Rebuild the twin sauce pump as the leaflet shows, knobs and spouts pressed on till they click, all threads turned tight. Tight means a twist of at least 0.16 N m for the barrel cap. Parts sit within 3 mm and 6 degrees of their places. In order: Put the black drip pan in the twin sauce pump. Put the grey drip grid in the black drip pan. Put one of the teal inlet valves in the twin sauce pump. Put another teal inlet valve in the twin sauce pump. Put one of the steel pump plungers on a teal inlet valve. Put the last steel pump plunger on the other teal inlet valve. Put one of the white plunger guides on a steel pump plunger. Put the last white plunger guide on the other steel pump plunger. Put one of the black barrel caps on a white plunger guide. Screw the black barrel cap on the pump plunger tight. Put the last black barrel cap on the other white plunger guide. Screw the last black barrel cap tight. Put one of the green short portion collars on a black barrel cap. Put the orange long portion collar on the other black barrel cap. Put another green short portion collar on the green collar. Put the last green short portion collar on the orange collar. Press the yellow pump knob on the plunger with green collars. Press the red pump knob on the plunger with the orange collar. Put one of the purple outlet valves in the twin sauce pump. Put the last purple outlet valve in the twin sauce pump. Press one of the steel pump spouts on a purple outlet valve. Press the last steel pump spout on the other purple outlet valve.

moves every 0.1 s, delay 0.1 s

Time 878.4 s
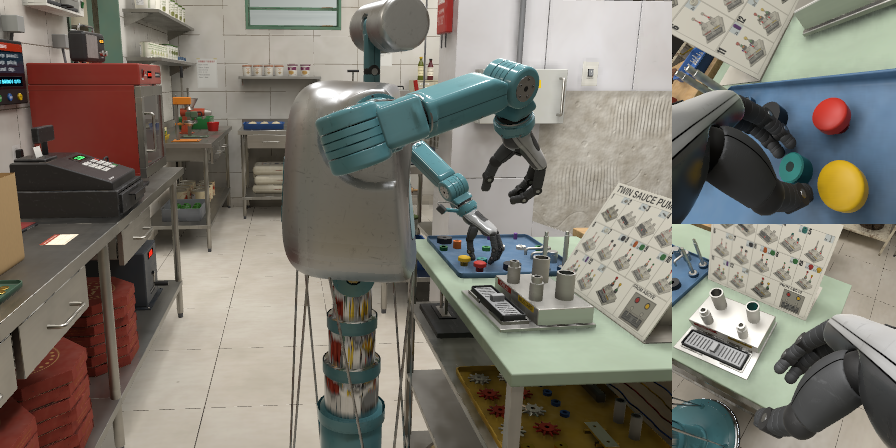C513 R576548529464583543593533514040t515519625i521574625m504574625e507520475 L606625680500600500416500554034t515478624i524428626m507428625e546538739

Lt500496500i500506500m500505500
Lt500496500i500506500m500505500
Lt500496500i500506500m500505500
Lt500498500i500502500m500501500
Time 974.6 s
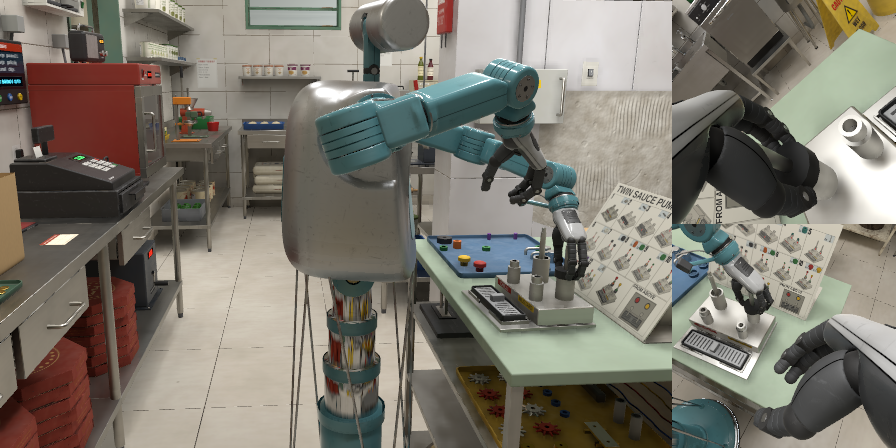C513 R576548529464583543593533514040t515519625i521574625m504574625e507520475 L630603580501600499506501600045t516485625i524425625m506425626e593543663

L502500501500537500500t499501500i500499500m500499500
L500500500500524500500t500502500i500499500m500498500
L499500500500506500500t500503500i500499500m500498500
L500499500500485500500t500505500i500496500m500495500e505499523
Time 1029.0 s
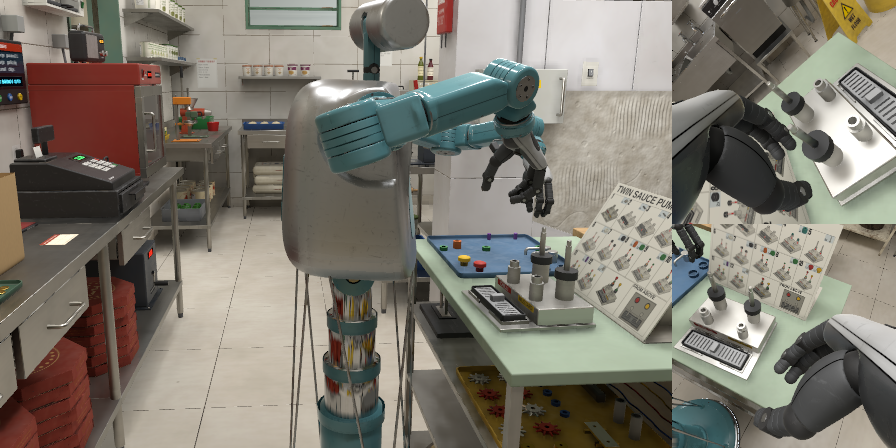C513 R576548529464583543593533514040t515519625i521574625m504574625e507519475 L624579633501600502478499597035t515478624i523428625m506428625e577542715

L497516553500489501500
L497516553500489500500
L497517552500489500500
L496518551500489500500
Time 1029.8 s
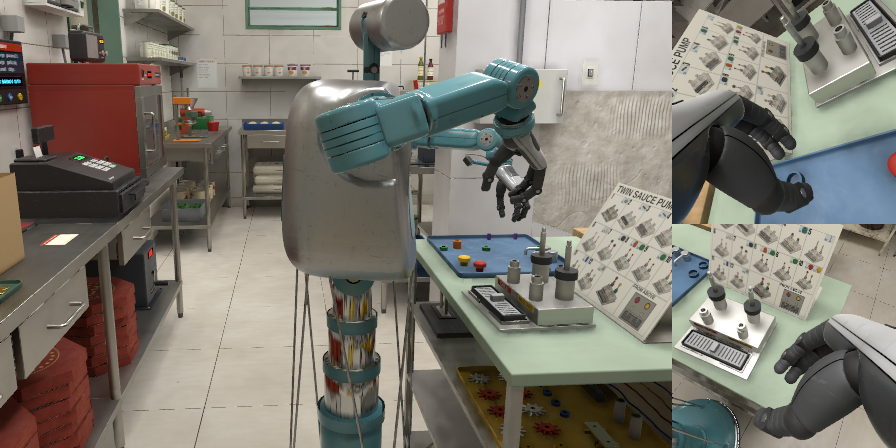C513 R576548529464583543593533514040t515519625i521574625m504574625e507519475 L621594677500600501447499585037t515480624i523427626m506427625e549540737

L497520551500490500500
L497520551500489500500
L497521551500489500500
L497523549500490500500
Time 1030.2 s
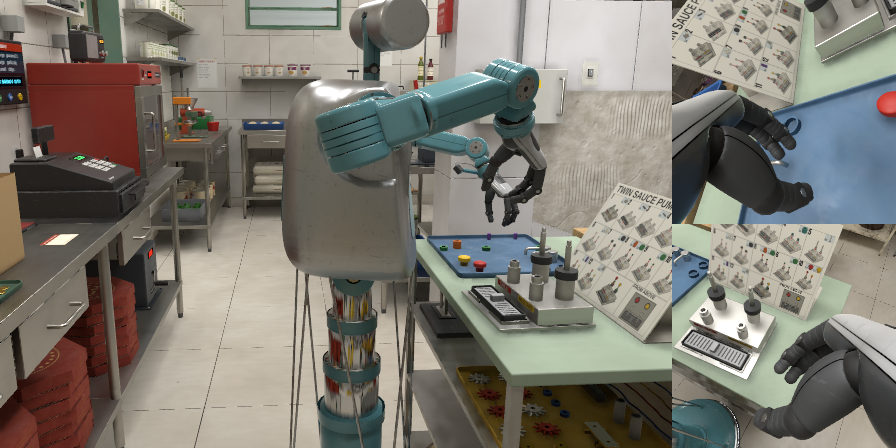C513 R576548529464583543593533514040t515519625i521574625m504574625e507519475 L620602699500600500434500575037t515480624i523427626m506427625e540537741

L497523544500491500500e492497503
L498522537500492500500e496500501
L499518525500494500500e499502500
L499514513
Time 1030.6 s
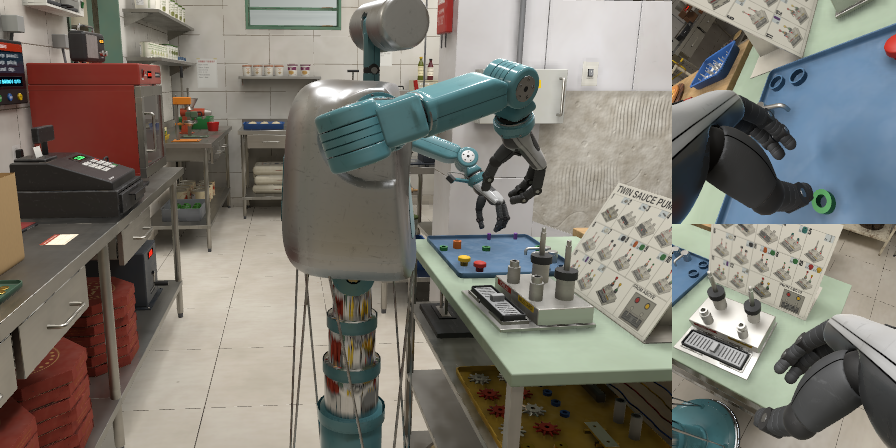C513 R576548529464583543593533514040t515519625i521574625m504574625e507519475 L619612717500600500425500567037t515480624i523427626m506427625e537537741

L500508505
hold
hold
hold
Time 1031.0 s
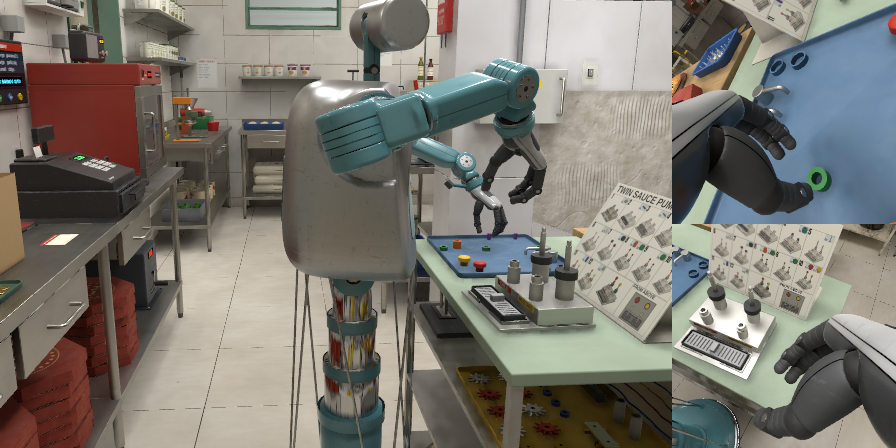C513 R576548529464583543593533514040t515519625i521574625m504574625e507519475 L619614719500600500425500566037t515480624i523427626m506427625e538538741

L500509499500499500500
L500520499500498500500
L499526499
L499525500
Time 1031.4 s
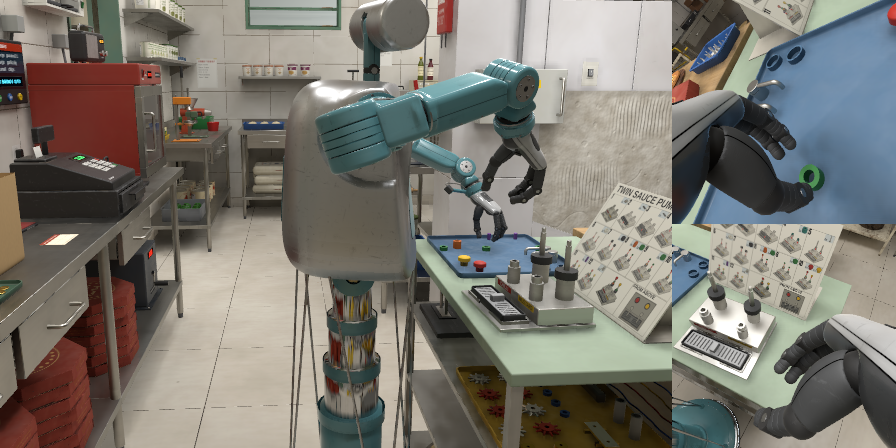C513 R576548529464583543593533514040t515519625i521574625m504574625e507519475 L619621719500600500423500564037t515480624i523427626m506427625e539541740

L500519500
L500512500501500500500
L500506500
hold
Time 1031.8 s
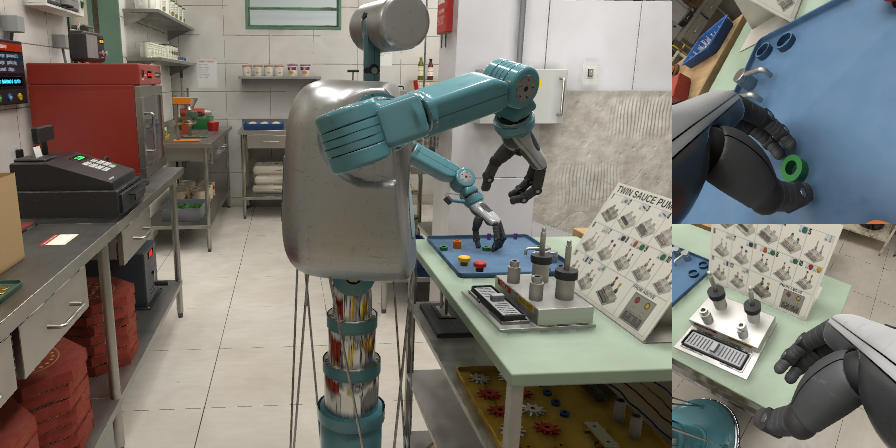C513 R576548529464583543593533514040t515519625i521574625m504574625e507519475 L619627719500600500423500564037t515480624i523427625m506427625e540544739

hold
Lt500497500i500503500m500502500
Lt500495500i500505500m500505500
hold
Lt500495500i500506500m500505500
Lt500495500i500506500m500505500
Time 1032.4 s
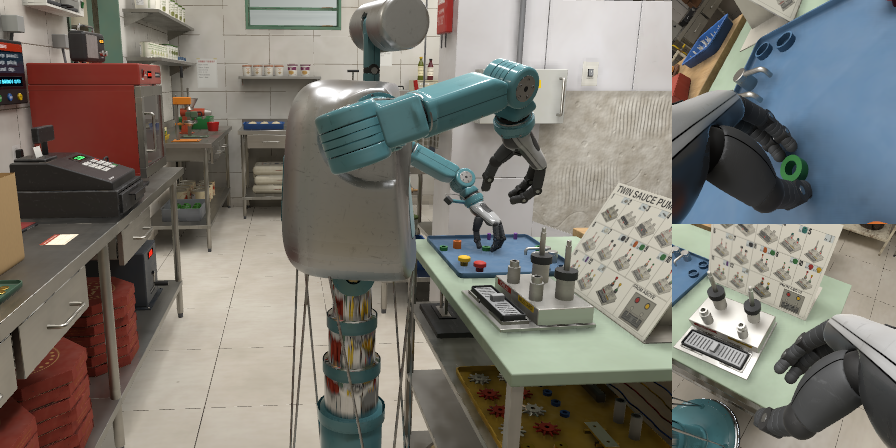C513 R576548529464583543593533514040t515519625i521574625m504574625e507519475 L619627719500600500423500564030t515476625i524431626m506432625e540544739

Lt500495500i500506500m500505500
Lt500495500i500506500m500505500
Lt500495500i500506500m500505500
Lt500498500i500502500m501500500
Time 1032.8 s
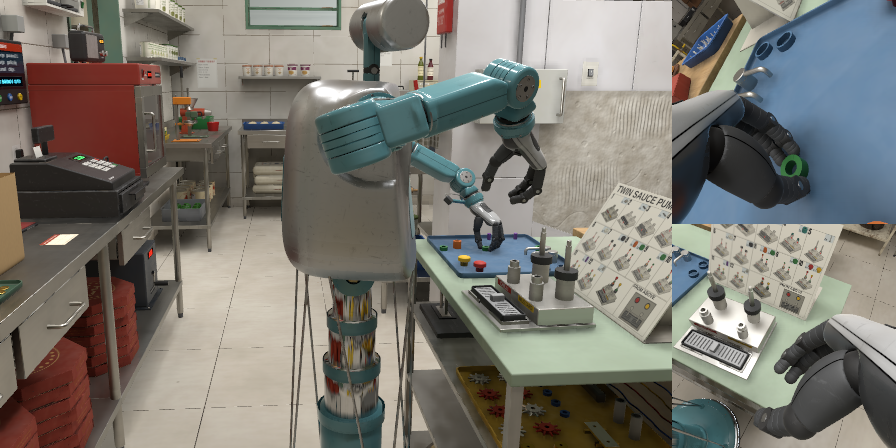C513 R576548529464583543593533514040t515519625i521574625m504574625e507519475 L619627719500600500423500564020t515473625i524437626m506437625e540544739

Lt500494498i500503499m500501499
Lt500490497i499504498m500503498
hold
Lt501491498i499506498m500505498
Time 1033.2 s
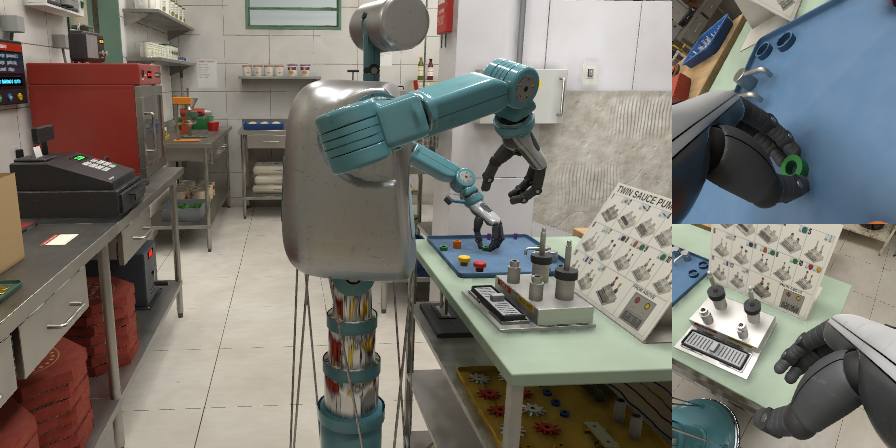C513 R576548529464583543593533514040t515519625i521574625m504574625e507519475 L619627719500600500423500564018t515471624i524438626m506437625e540544739

hold
hold
L500491500
L500478497
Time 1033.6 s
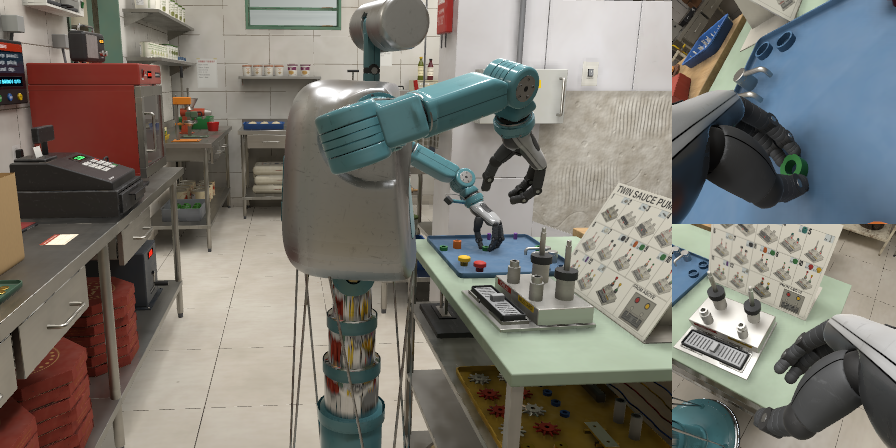C513 R576548529464583543593533514040t515519625i521574625m504574625e507519475 L619627719500600500423500564018t515471624i524438625m506438625e540544739

L501464487
L501459474
L503460464
L504465457
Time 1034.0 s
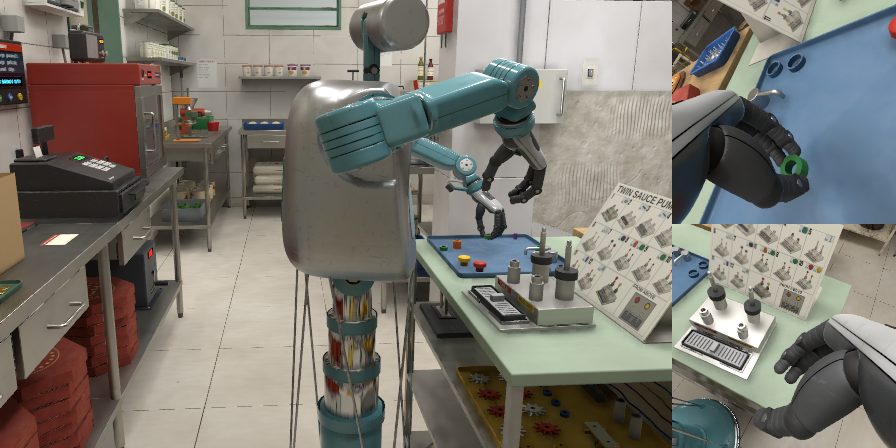C513 R576548529464583543593533514040t515519625i521574625m504574625e507519475 L619612711500600501423500564018t515471624i524439625m506438625e538536741

L504470453
L504473450
L504476449499501500500
L504478448
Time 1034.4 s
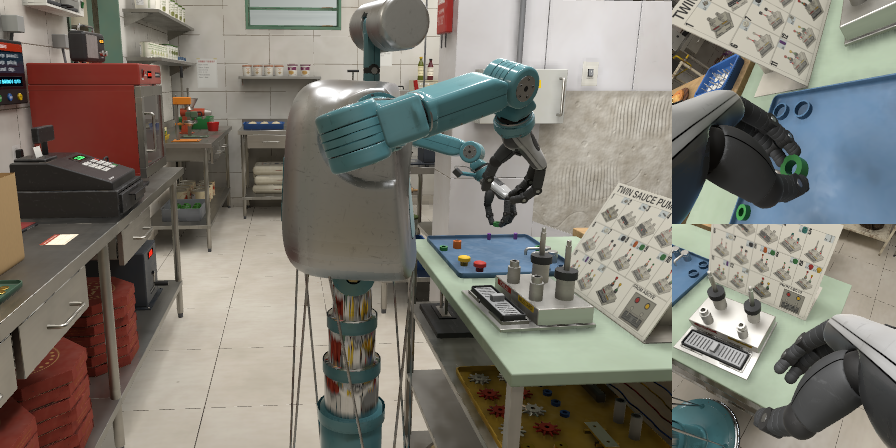C513 R576548529464583543593533514040t515519625i521574625m504574625e507519475 L621598688500600501424500565018t515471624i524439625m506438625e543537740

L504479447e527507488
L504480447
L504482447
L504483446
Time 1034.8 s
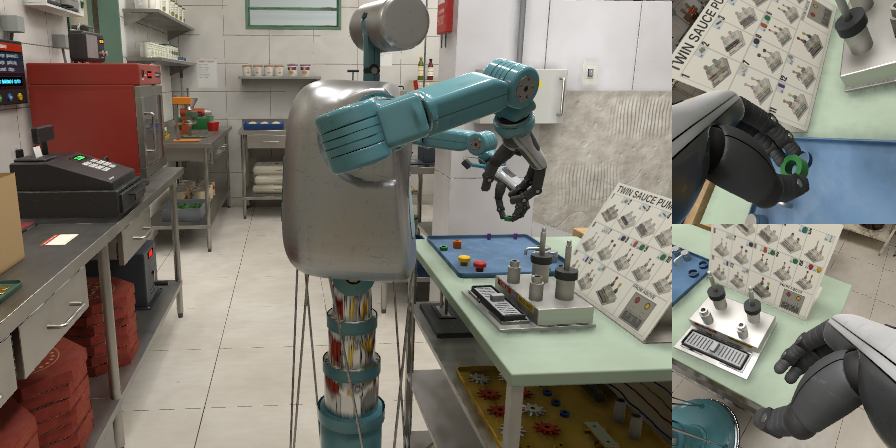C513 R576548529464583543593533514040t515519625i521574625m504574625e507519475 L623590668500600500424500565018t515471624i524439625m506438625e555541734

L505483446
L504484446500501500500
L504485445
L504486445
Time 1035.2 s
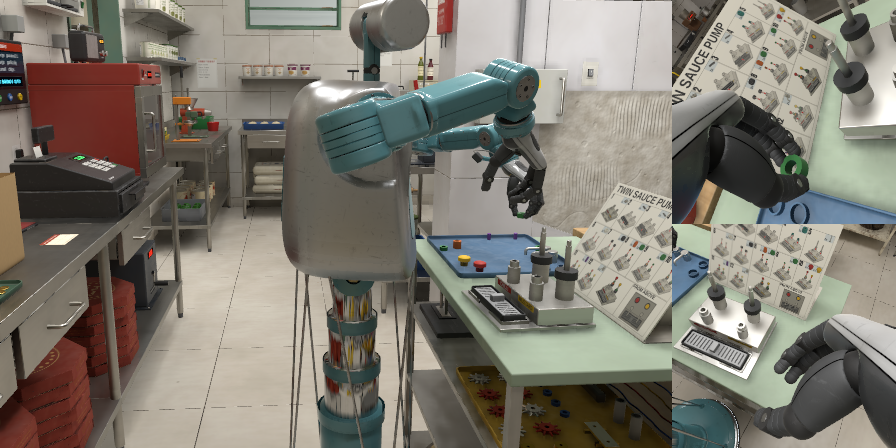C513 R576548529464583543593533514040t515519625i521574625m504574625e507519475 L625583645500600500424500566018t515471624i524439625m506438625e571545720

L504486445e534499459
L504486445
L504487446
L504488445
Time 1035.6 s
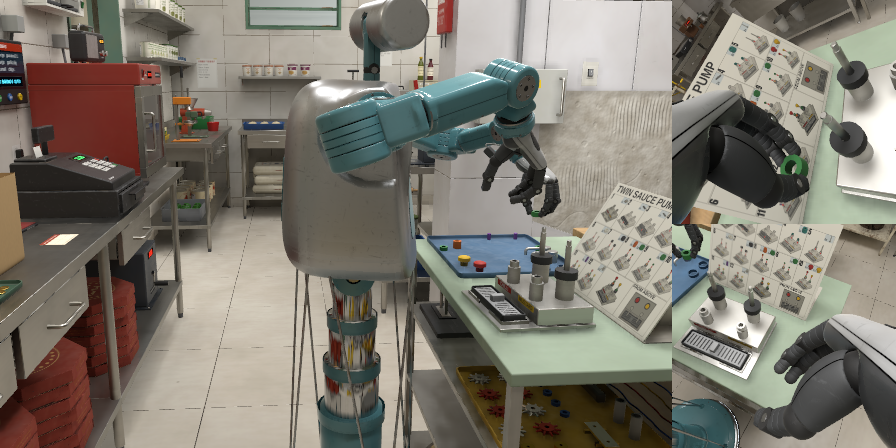C513 R576548529464583543593533514040t515519625i521574625m504574625e507519475 L627577618500600500425499566018t515471624i524439625m506438625e585545701

L504490445
L504491444499501499500
L504494445
L504498447
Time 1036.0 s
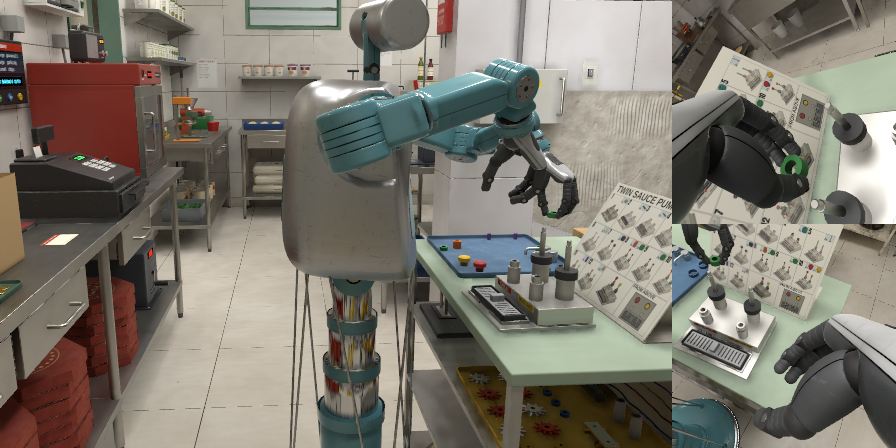C513 R576548529464583543593533514040t515519625i521574625m504574625e507519475 L628573597500600500425500566018t515471624i524439625m506438625e592543679

L503507456e505495459
L503513467e501499471
L502515483
L500514495500501500500
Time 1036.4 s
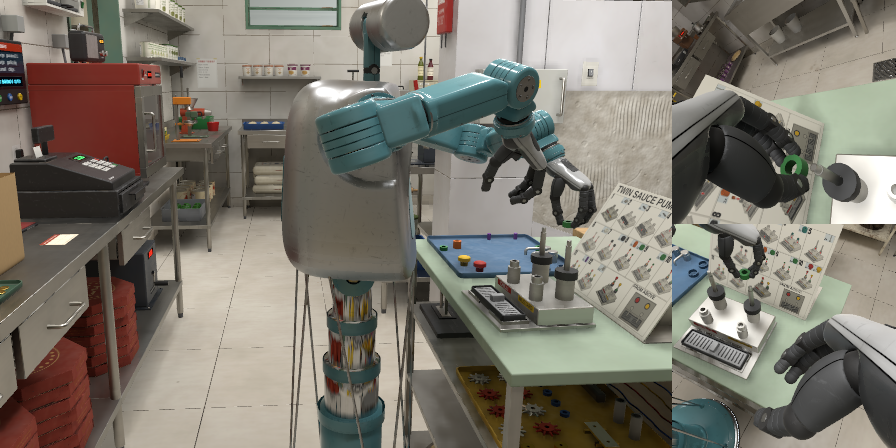C513 R576548529464583543593533514040t515519625i521574625m504574625e507519475 L629576580500600500425500566018t515471624i524439625m506438625e593542666

L500509500
hold
hold
hold
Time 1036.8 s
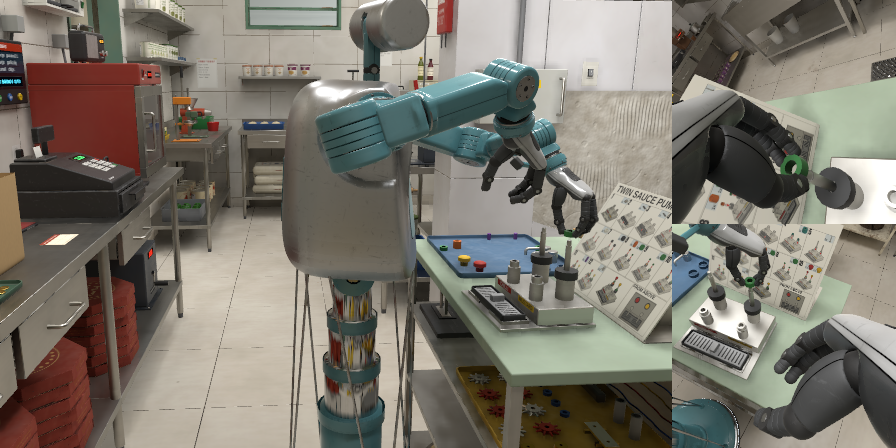C513 R576548529464583543593533514040t515519625i521574625m504574625e507519475 L630579580500600500426500567018t515471624i524439625m506438625e593543666

Lt502491498m500504499
L500502501
L500504500
L500505500
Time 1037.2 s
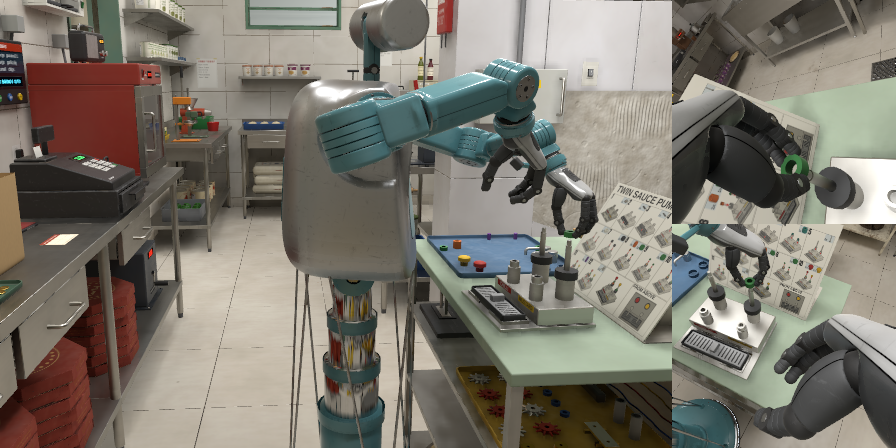C513 R576548529464583543593533514040t515519625i521574625m504574625e507519475 L630580580500600500426500567018t516471625i524439625m506438625e593544666

L500505500
L500505500
L500505500
L500505500
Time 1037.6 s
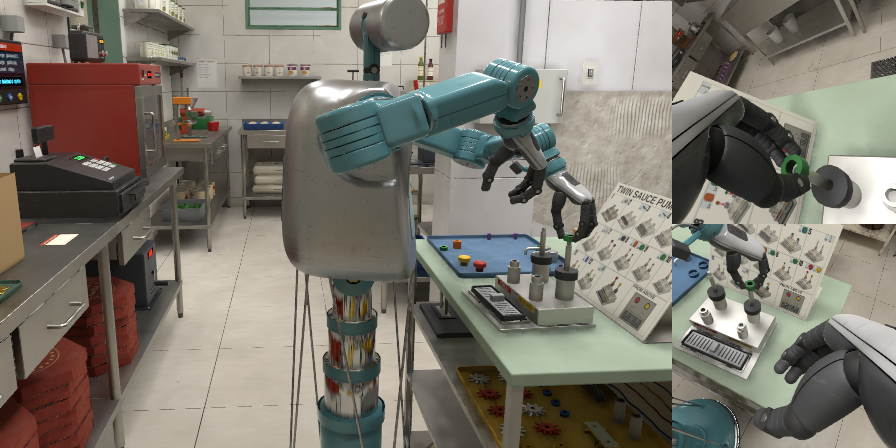C513 R576548529464583543593533514040t515519625i521574625m504574625e507519475 L629582580500600500426500567018t516471625i524439625m506438625e592545666

L500505500
L500505500
L500505500
L500505500
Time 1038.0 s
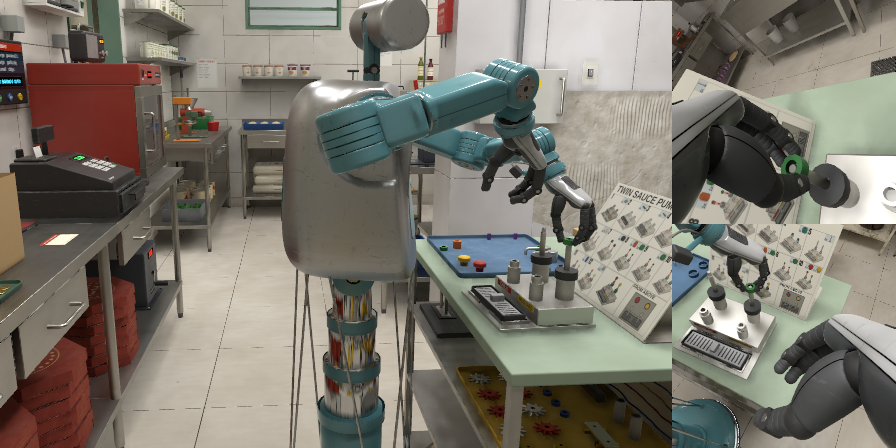C513 R576548529464583543593533514040t515519625i521574625m504574625e507519475 L630584580500600500426500567018t516471625i524439625m506438625e592546666

L500504500
L500503500
hold
hold
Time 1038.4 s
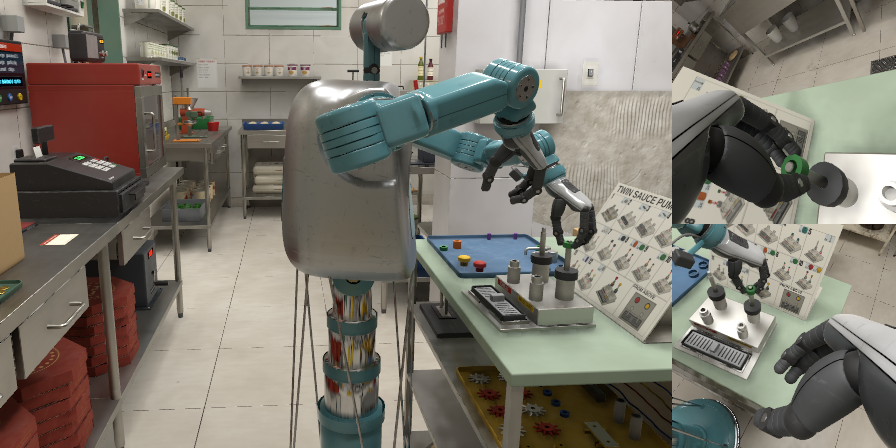C513 R576548529464583543593533514040t515519625i521574625m504574625e507519475 L630586580500600500426500567018t516471625i524439625m506438625e591547666

hold
L500507500
L500514500t500491498
L500520500
L500521501
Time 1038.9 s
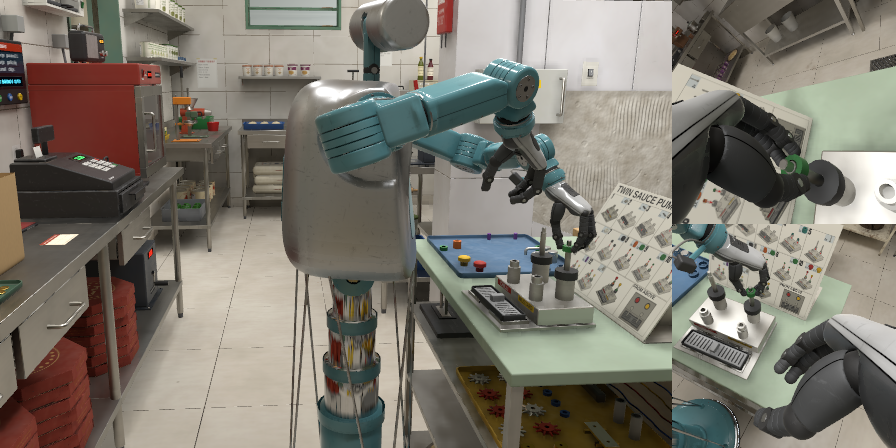C513 R576548529464583543593533514040t515519625i521574625m504574625e507519475 L630590580500600500426500567018t516471625i524439625m506438625e590549666

L499520500
L500516500
L500511500
L500507500
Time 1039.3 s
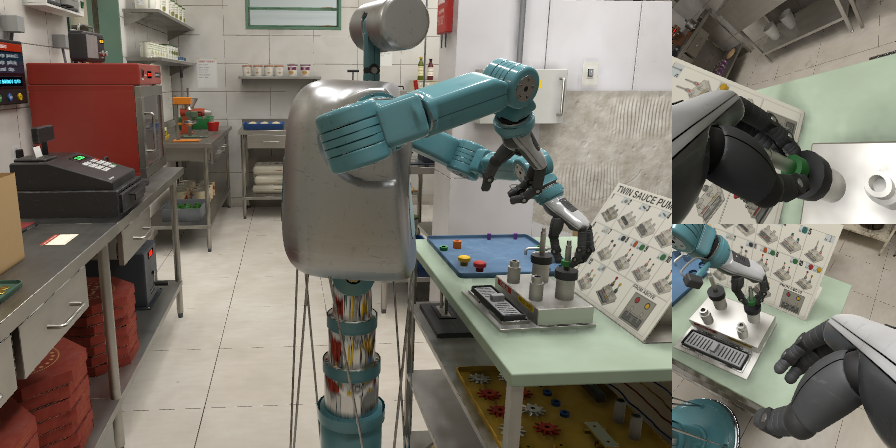C513 R576548529464583543593533514040t515519625i521574625m504574625e507519475 L629597580500600500426500567018t516471625i524439625m506438625e589553666

hold
L500501500
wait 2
Lt500495499i499502499m500502499
Lt500499500i500501500m500501500
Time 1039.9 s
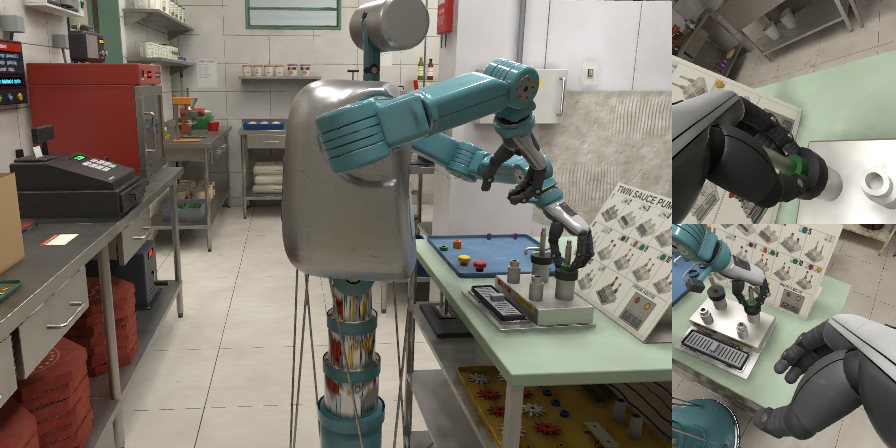C513 R576548529464583543593533514040t515519625i521574625m504574625e507519475 L629599580500600500426500567018t516471625i524439625m506438625e589553666

Lt500501500i500499500m500499500
Lt500502500i500498500m500498500
Lt500502500i500498500m500497500
Lt500503500i500497500m500497500
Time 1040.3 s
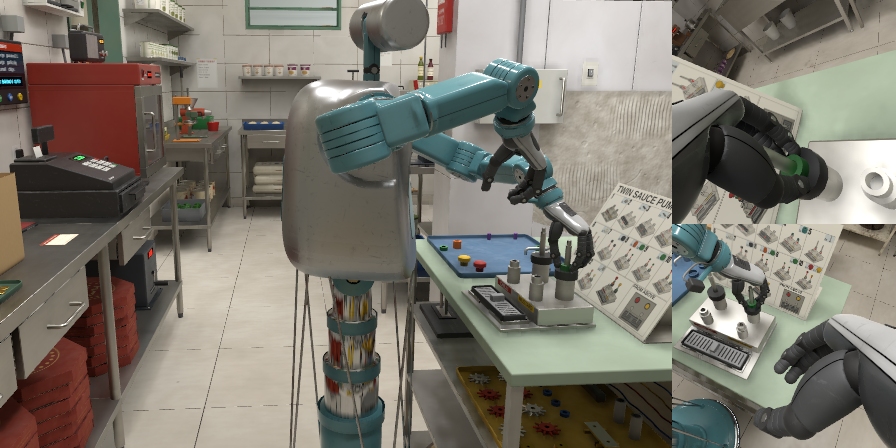C513 R576548529464583543593533514040t515519625i521574625m504574625e507519475 L629599580500600500426500567023t516474625i524436626m506436625e589553666

Lt500505500i500492500m500493500
Lt500504500
Lt499502500
hold
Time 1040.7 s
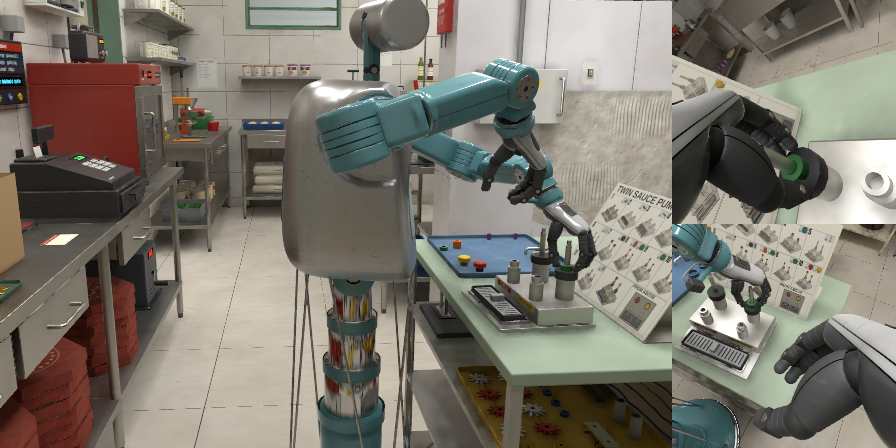C513 R576548529464583543593533514040t515519625i521574625m504574625e507519475 L629599580500600500426500567034t515478625i524428626m506429625e589553666

hold
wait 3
L500490500
L500477500t500501500i500499500m500498500
L500463500
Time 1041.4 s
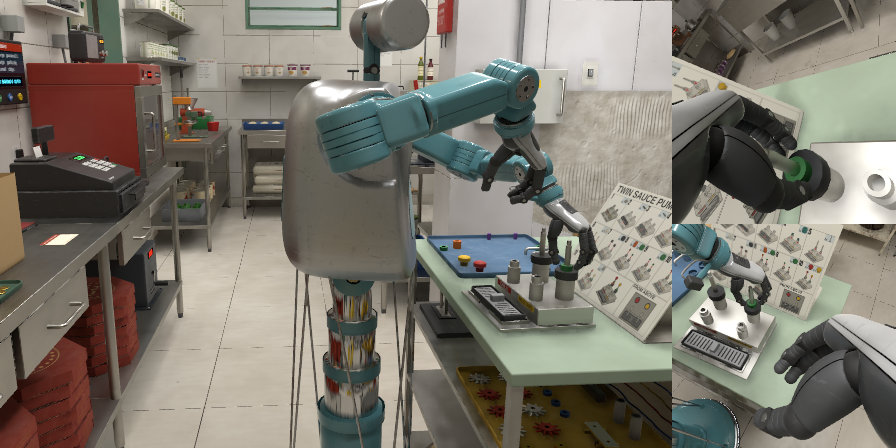C513 R576548529464583543593533514040t515519625i521574625m504574625e507519475 L630594580500600500425500567035t515478625i524428626m506428625e590552666

L500454501e510475501
L500455508500498500500
L500463518500496500500
L499475534500493501500
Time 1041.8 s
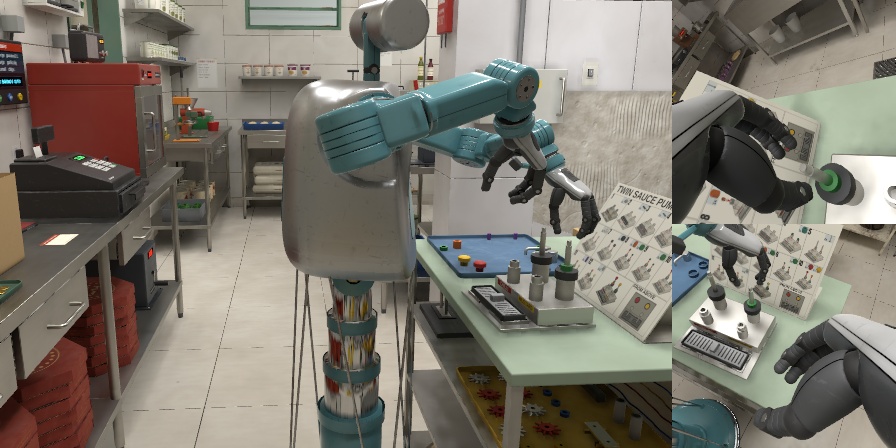C513 R576548529464583543593533514040t515519625i521574625m504574625e507519475 L629576584500600500424500565037t515479625i524427626m506427625e593543669

L498486547500491501500
L497497553500490500500
L497503554501490500500
L495508554501490501500e487504546
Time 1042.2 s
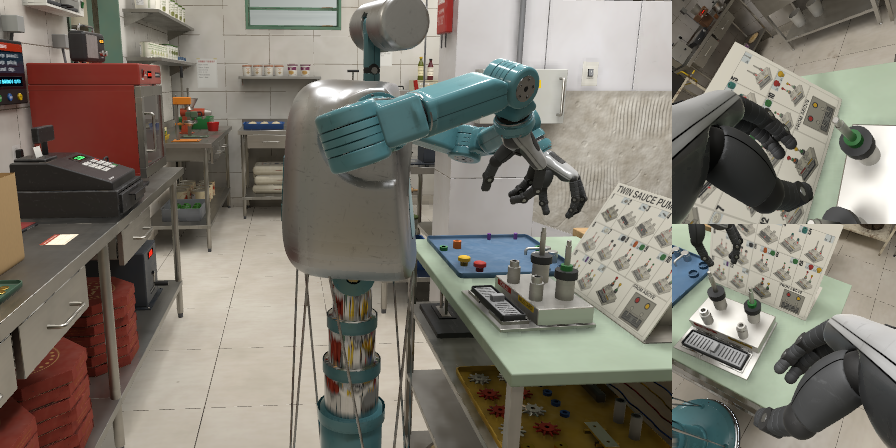C513 R576548529464583543593533514040t515519625i521574625m504574625e507519475 L628573605500600500415500553037t515479625i524427626m506427625e590544687

L494511554500490501500e483504546
L493513554500490500500e479505544
L493513553501490500500
L492514552501490501500
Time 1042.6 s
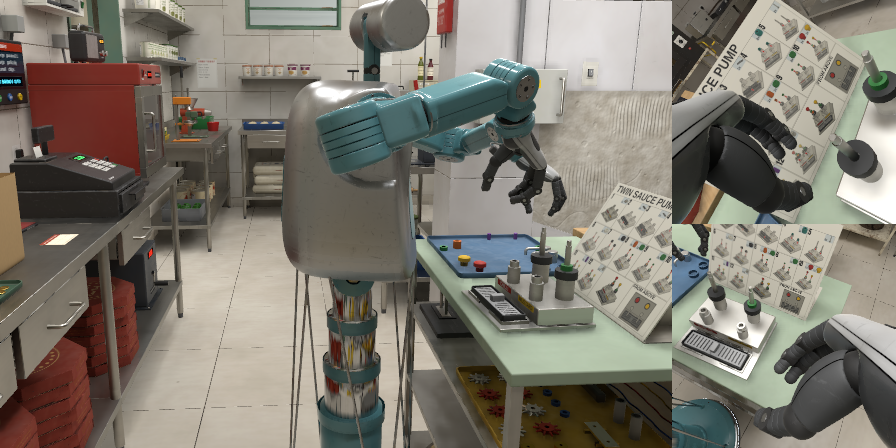C513 R576548529464583543593533514040t515519625i521574625m504574625e507520475 L626578628501600500408501540037t515479625i524427626m506427625e582546707

L491515552500490501500
L490516552500490500500
L490516551501490500500
L489516551501490501500
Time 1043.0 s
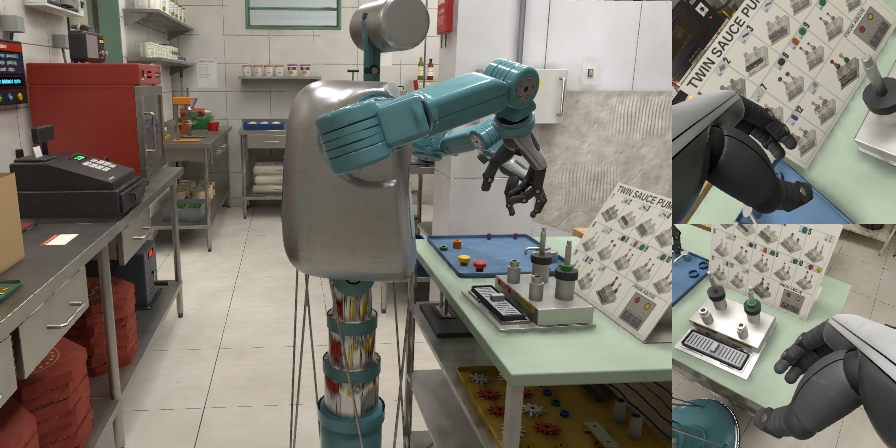C513 R576548529464583543593533514040t515519625i521574625m504574625e507520475 L621585650500600500403500526037t515479625i524427626m506427625e567547723

L489516550500490500500e461489533
L487516550500491500500
L486517550500491500500
L486517550500491500500
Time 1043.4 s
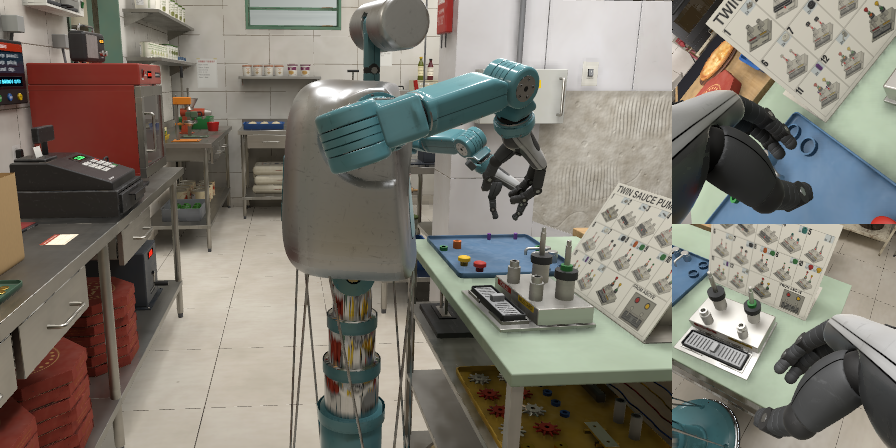C513 R576548529464583543593533514040t515519625i521574625m504574625e507519475 L616592672500600500401500512037t515479625i524427626m506427625e550542736

L485517550500491500500
L485517550500491500500
L484517550500490501500
L483518549501491500500
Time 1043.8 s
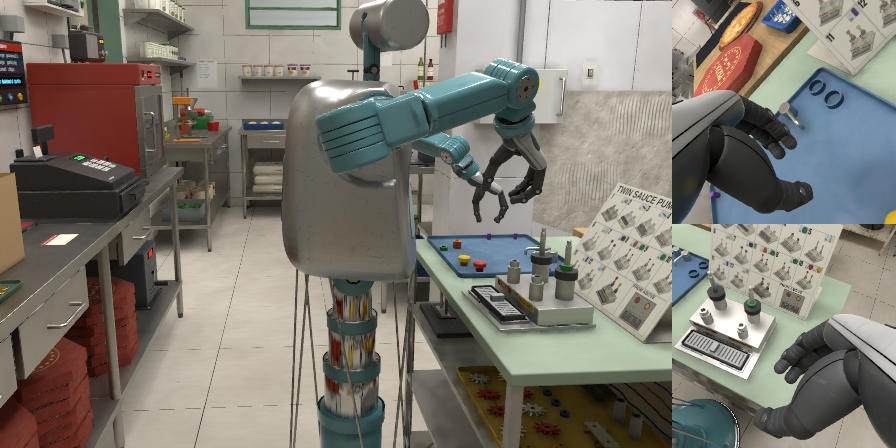C513 R576548529464583543593533514040t515519625i521574625m504574625e507519475 L609599693500600500400500498037t515479625i524427626m506427625e534532743

L483518548501491500500
L483519548500491500500
L482520547500491500500
L483520543500492500500
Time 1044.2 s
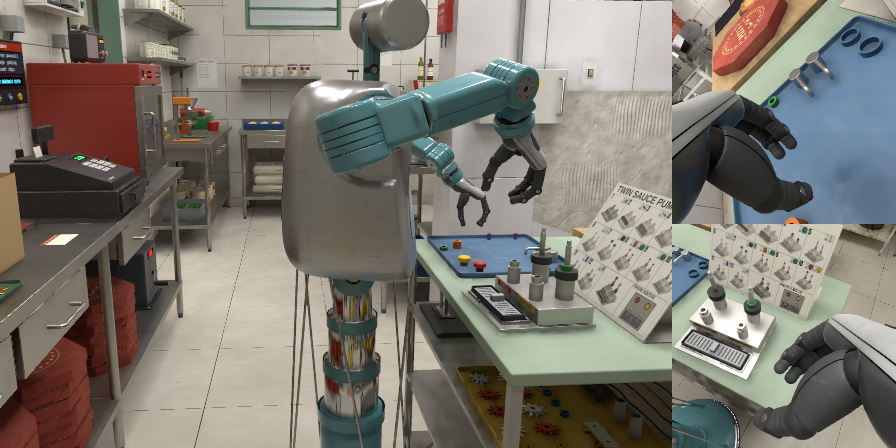C513 R576548529464583543593533514040t515519625i521574625m504574625e507519475 L602607714500600500401500485037t515479625i524427626m506427625e524523745

L485519536500494500500
L490515524500496500500
L495512513500497500500
L498507506
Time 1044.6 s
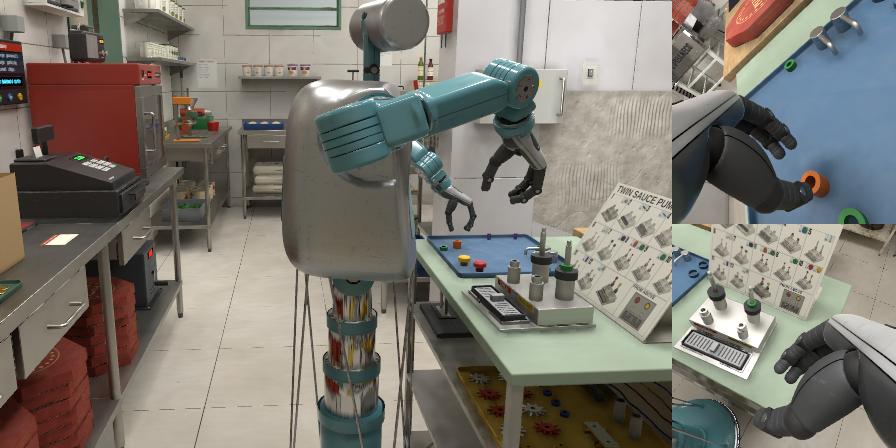C513 R576548529464583543593533514040t515519625i521574625m504574625e507519475 L597614725500600500402500478037t515479625i524427626m506427625e522520745

hold
hold
hold
L500508500
L500516499
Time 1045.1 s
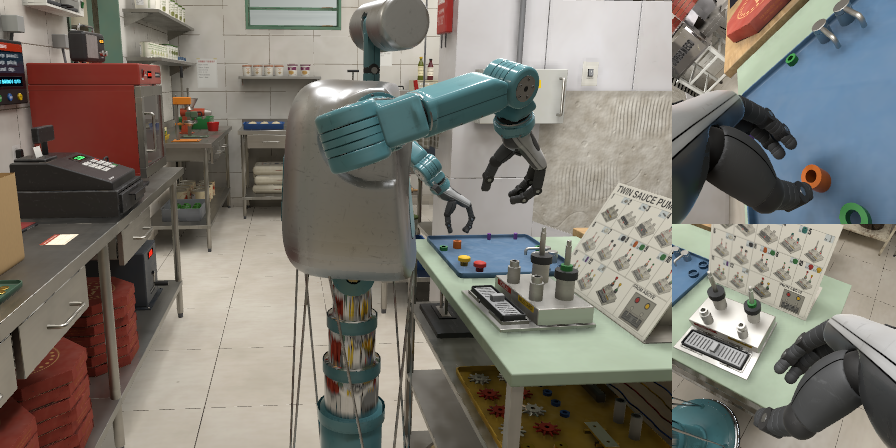C513 R576548529464583543593533514040t515519625i521574625m504574625e507519475 L597616725500600500402500478037t515479625i524427626m506427625e522521745

L500521499
L500521500
L500516500
L500510500
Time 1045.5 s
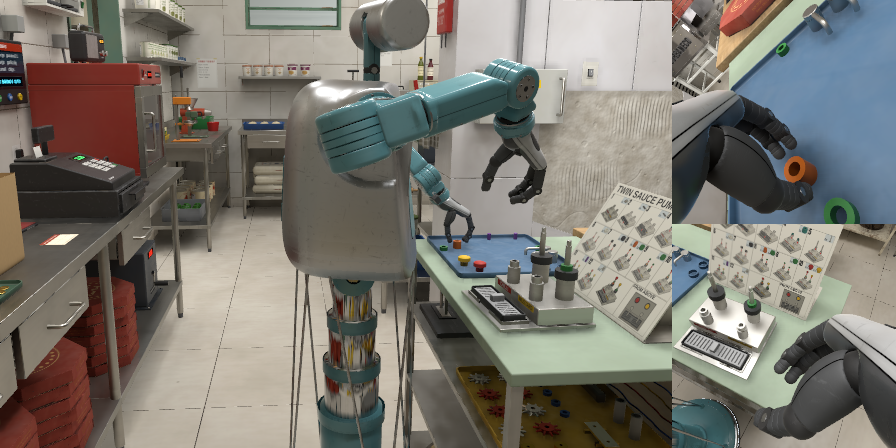C513 R576548529464583543593533514040t515519625i521574625m504574625e507519475 L597624725500600500402500478037t515479625i524427626m506427625e525527745

hold
L500501500
hold
Lt500493500i500506500m500505500
hold
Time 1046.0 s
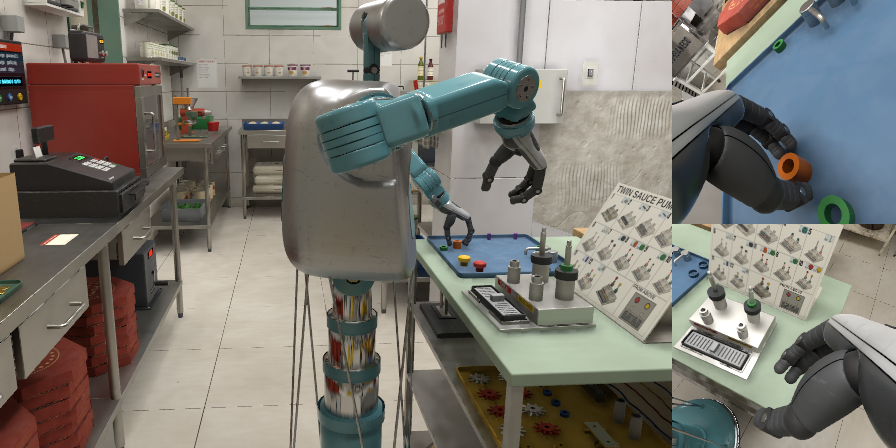C513 R576548529464583543593533514040t515519625i521574625m504574625e507519475 L597625725500600500402500478034t515478625i524429626m506428625e525528745

Lt500493500i500506500m500505500
Lt500494500i499506500m500505500
Lt500495500i500506500m500505500
Lt500494500i500507500m500505500
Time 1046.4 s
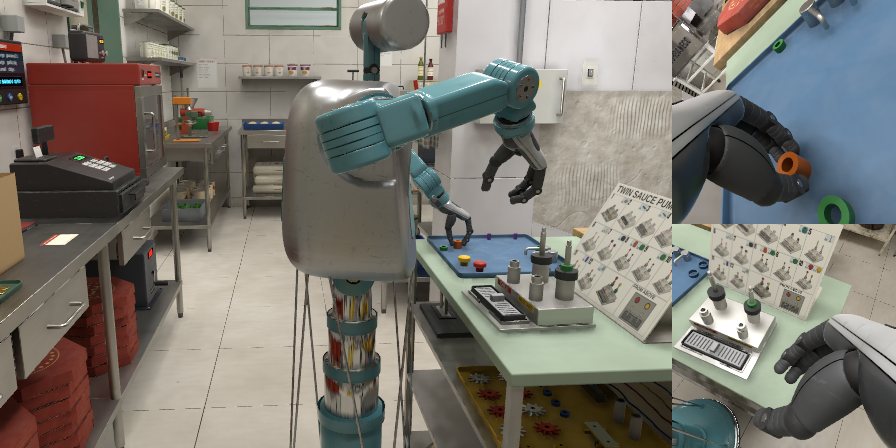C513 R576548529464583543593533514040t515519625i521574625m504574625e507519475 L597625725500600500402500478020t515470625i524436626m506434626e525528745

Lt500496499i500502499m500501499
Lt501492497i499503498m500502498
Lt501490496i499503498m500503498
Li499504499
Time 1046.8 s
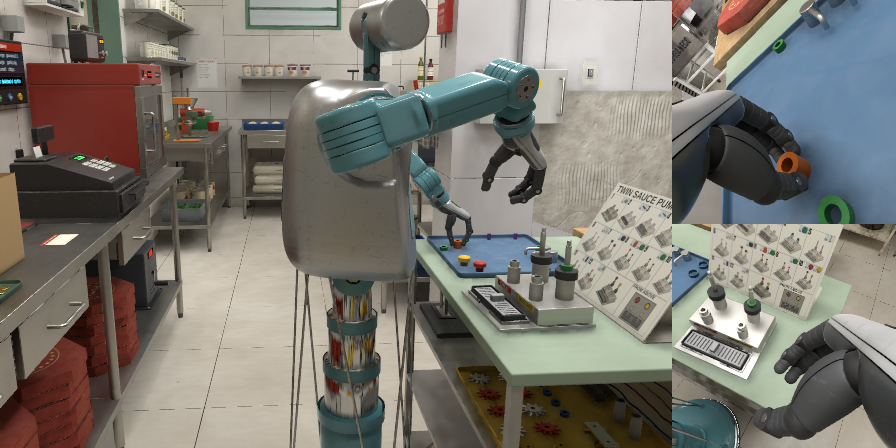C513 R576548529464583543593533514040t515519625i521574625m504574625e507519475 L597625725500600500402500478018t515469624i524437625m506434625e525528745

Lt501492498m500504499
hold
hold
L500491499
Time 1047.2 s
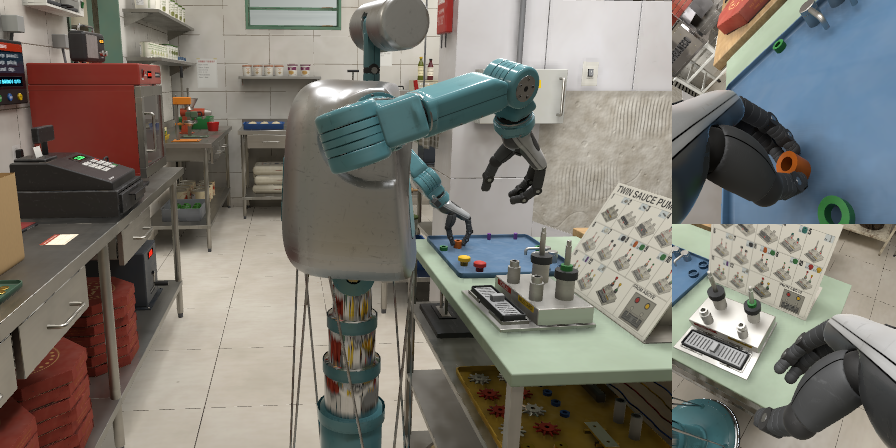C513 R576548529464583543593533514040t515519625i521574625m504574625e507519475 L597625725500600500402500478018t515469624i524437626m506435625e525528745

L501481497500501500500
L506471487
L512467475500502501500
L516469465500502501500
